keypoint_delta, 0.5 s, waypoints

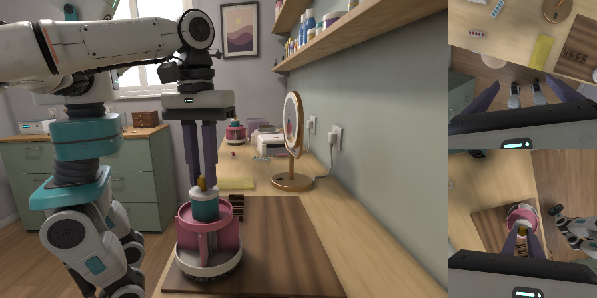R -49 168 419, 0 100 0, -89 0 46, 25. L -95 70 928, 0 100 0, 33 0 -95, 128. Base. Camera 361, -1 25 97, 100 5 0

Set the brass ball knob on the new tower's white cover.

R500501500513500493487500507 L500500500 B500500500
